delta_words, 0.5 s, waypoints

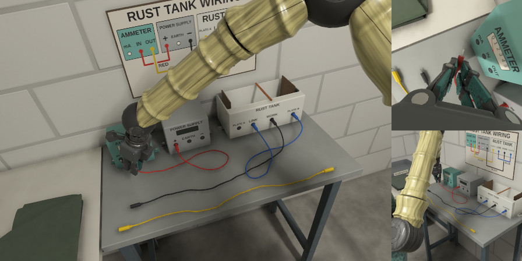R -268 594 564, -36 91 19, 44 -1 90, 10. Camera 1503, -7 64 77, 99 11 0

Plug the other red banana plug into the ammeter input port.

R right 2 down 4 near 2 tipnear 6 cw 20 tipleft 1 close 10
